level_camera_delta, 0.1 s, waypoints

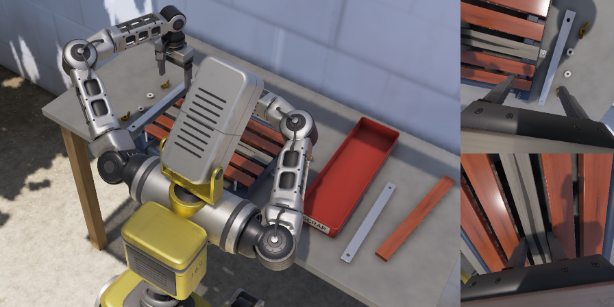R 9 1128 1141, 0 100 0, 56 0 83, 40. L -126 1038 1293, 0 100 0, -83 0 56, 90. Base. Camera 1992, 3 73 68, 100 -4 0

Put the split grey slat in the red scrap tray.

R500500500500500500460 L500500500500502500500 B500500500
